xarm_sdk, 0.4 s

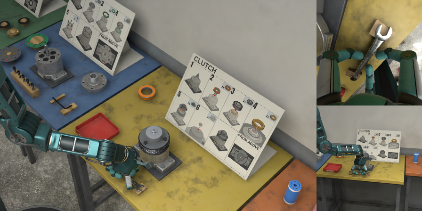R 457 -47 828, 1 0 -100, -81 -59 -1, 34, tips 0 -25 136, 22 13 136, -22 13 136. Camera 443 -976 2177, 10 69 -72, 99 -14 0
arm.set_servo_cartesian([456.7, -46.7, 828.3, -179.6, -0.2, -53.8])
arm.set_gripper_position(193)
arm.move_thumb(0.0, -24.7, 136.2)
arm.move_index(21.9, 12.6, 136.3)
arm.move_middle(-21.9, 12.6, 136.3)

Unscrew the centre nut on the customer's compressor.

arm.set_servo_cartesian([455.2, -47.6, 894.5, -179.5, -0.3, -57.6])
arm.set_gripper_position(194)
arm.move_thumb(0.0, -24.6, 136.3)
arm.move_index(21.9, 12.8, 136.3)
arm.move_middle(-21.6, 12.8, 136.3)
